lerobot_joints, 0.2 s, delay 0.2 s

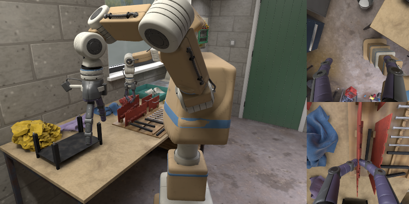R joints 107 66 -123 74 -74 11 -54, 362 -565 132, 1 0 -100, -88 47 -1, 0, tips 0 -5 145, 0 7 146. L joints 161 41 -139 112 -79 45 -127, 320 360 380, 0 0 -100, 0 -100 0, 126, tips 0 75 146, 0 -74 147. Torso joints 546. Base. Camera 130 939 672, 4 -94 -34, -100 -5 1
{"right_j1.pos": 107.3, "right_j2.pos": 66.2, "right_j3.pos": -123.0, "right_j4.pos": 74.2, "right_j5.pos": -74.2, "right_j6.pos": 10.9, "right_j7.pos": -54.1, "right_grip.pos": 0, "right_thumb_x.pos": 0.0, "right_thumb_y.pos": -5.5, "right_thumb_z.pos": 144.5, "right_index_x.pos": 0.0, "right_index_y.pos": 6.6, "right_index_z.pos": 146.0, "left_j1.pos": 161.0, "left_j2.pos": 41.0, "left_j3.pos": -139.4, "left_j4.pos": 111.9, "left_j5.pos": -79.4, "left_j6.pos": 45.5, "left_j7.pos": -127.5, "left_grip.pos": 100, "left_thumb_x.pos": 0.0, "left_thumb_y.pos": 74.5, "left_thumb_z.pos": 146.0, "left_index_x.pos": 0.0, "left_index_y.pos": -74.0, "left_index_z.pos": 146.6, "t1.pos": 546.0, "forward.pos": 0.0, "left.pos": 0.0, "turn_left.pos": 0.0}

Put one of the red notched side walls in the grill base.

{"right_j1.pos": 107.8, "right_j2.pos": 66.3, "right_j3.pos": -122.8, "right_j4.pos": 74.3, "right_j5.pos": -74.8, "right_j6.pos": 11.0, "right_j7.pos": -54.3, "right_grip.pos": 0, "right_thumb_x.pos": 0.0, "right_thumb_y.pos": 28.6, "right_thumb_z.pos": 117.8, "right_index_x.pos": 0.0, "right_index_y.pos": -41.8, "right_index_z.pos": 100.3, "left_j1.pos": 161.0, "left_j2.pos": 41.1, "left_j3.pos": -139.4, "left_j4.pos": 111.9, "left_j5.pos": -79.4, "left_j6.pos": 45.4, "left_j7.pos": -127.4, "left_grip.pos": 100, "left_thumb_x.pos": 0.0, "left_thumb_y.pos": 74.6, "left_thumb_z.pos": 146.0, "left_index_x.pos": 0.0, "left_index_y.pos": -74.0, "left_index_z.pos": 146.6, "t1.pos": 546.2, "forward.pos": 0.0, "left.pos": 0.0, "turn_left.pos": 0.0}
